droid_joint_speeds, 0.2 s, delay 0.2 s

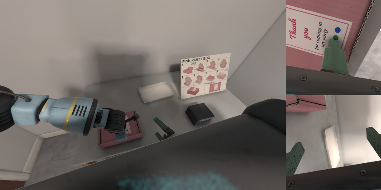R joints 41 55 -102 140 -58 -78 5, 300 -155 923, 93 25 -25, 24 6 97, 110. L joints 101 11 -119 112 63 -67 19, 362 20 866, 22 -1 -97, -97 2 -22, 0. Torso joints 495. Base. Head -17 49. Camera 117 -23 1417, 63 -20 -75, -30 -96 0

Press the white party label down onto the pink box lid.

[0.00, 0.02, 0.00, 0.00, -0.01, 0.01, 0.01, 0.00, 0.00, 0.00, 0.00, 0.00, 0.00, 0.00, 0.00, 0.99, 0.000, 0.000, 0.000, 0.00, 0.00, 0.00]
